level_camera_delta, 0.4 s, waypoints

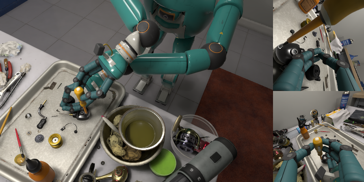R -104 474 326, -70 51 -50, -54 7 84, 17, tips 0 -18 145, 12 15 146, -12 16 146. L -175 593 351, -78 35 -51, -54 -80 27, 0, tips 0 7 145, 12 -1 145, -12 -2 146. Camera 1375, 8 81 58, 100 -9 0

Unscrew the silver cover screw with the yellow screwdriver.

R501502500500510500485t500516493i500486494m500489496 L500505499500500501500t500499499i500498500m500500500
